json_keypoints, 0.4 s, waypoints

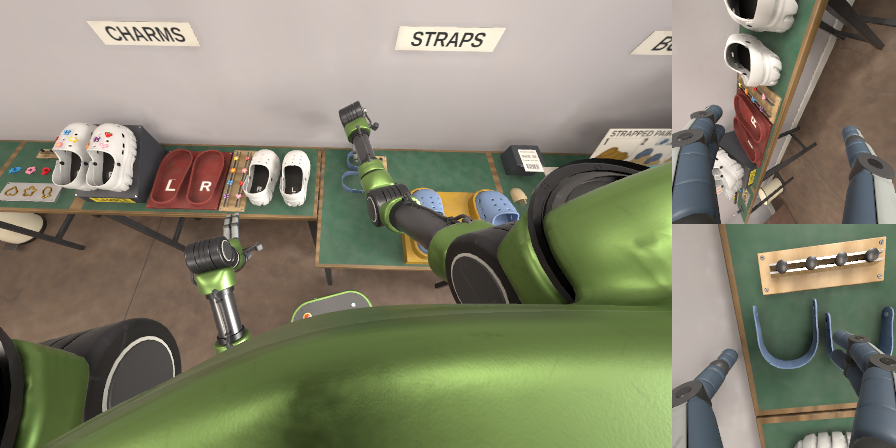R 728 -281 867, -6 -18 -98, -96 30 0, 104, tips 0 -61 145, 12 61 147, -12 60 147. L 413 222 935, 75 0 -66, -66 0 -75, 126, tips 0 75 145, 12 -74 147, -12 -74 147. Base. Camera 91 -15 1620, 39 -10 -92, -25 -97 0
{"right": {"points": [734.8, -259.8, 985.3, 787.2, -299.3, 867.1, 668.4, -262.4, 867.6], "thumb": [0.0, -61.3, 145.2], "index": [11.5, 60.6, 146.7], "middle": [-11.5, 59.9, 146.5]}, "left": {"points": [323.5, 221.9, 1014.2, 365.1, 221.6, 880.0, 461.8, 221.5, 989.5], "thumb": [0.0, 75.2, 145.4], "index": [11.5, -74.1, 146.5], "middle": [-11.5, -74.1, 146.5]}, "base": [0.0, 0.0, 0.000]}

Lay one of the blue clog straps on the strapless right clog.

{"right": {"points": [726.4, -265.0, 920.6, 779.6, -303.6, 802.4, 659.8, -268.7, 803.0], "thumb": [0.0, -61.2, 145.2], "index": [11.5, 60.5, 146.7], "middle": [-11.5, 60.1, 146.6]}, "left": {"points": [323.6, 221.9, 1014.2, 365.2, 221.5, 880.0, 461.9, 221.4, 989.6]}}
